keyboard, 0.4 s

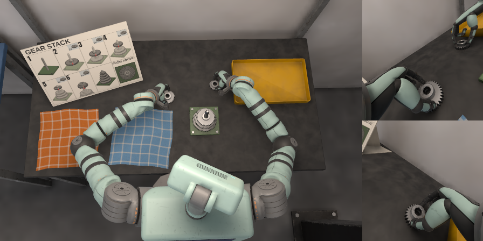R 183 1375 559, -33 94 -7, -20 0 98, 20, tips 13 17 105, 14 62 106, 6 37 60. L -40 1376 498, 34 94 -5, -15 0 -99, 28, tips 13 -11 105, 16 -68 106, 6 -36 56. Base. Camera 1399, 2 96 27, 100 -2 0

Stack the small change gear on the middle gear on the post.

R> d4 r37 s11 q2 x15 middle 0 0 -3 L> r28 x15 thumb 0 2 1 index -1 -1 0 middle 0 0 -3
